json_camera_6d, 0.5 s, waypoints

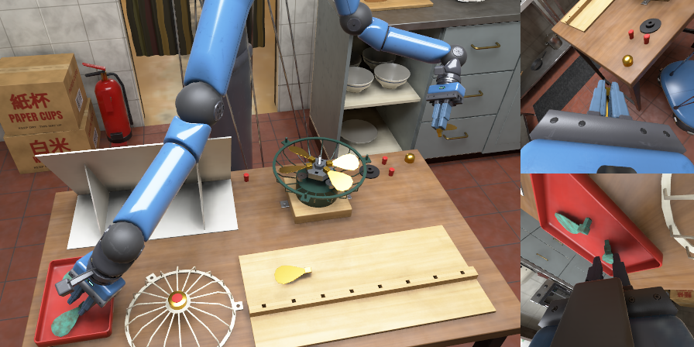R -375 269 981, -55 64 54, 72 69 -8, 22. L 527 -144 1388, -27 94 -19, -65 -3 76, 11. Base. Camera 901, -1 -75 -67
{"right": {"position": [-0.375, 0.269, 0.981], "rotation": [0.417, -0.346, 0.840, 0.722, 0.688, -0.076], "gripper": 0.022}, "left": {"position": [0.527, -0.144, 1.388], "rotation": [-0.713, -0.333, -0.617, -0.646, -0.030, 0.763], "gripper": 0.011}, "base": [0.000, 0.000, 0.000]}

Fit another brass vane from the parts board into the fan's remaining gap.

{"right": {"position": [-0.235, 0.244, 0.930], "rotation": [0.616, -0.273, 0.739, 0.600, 0.770, -0.216], "gripper": 0.019}, "left": {"position": [0.528, -0.144, 1.388], "rotation": [-0.713, -0.333, -0.617, -0.646, -0.030, 0.763], "gripper": 0.001}, "base": [0.000, 0.000, 0.000]}
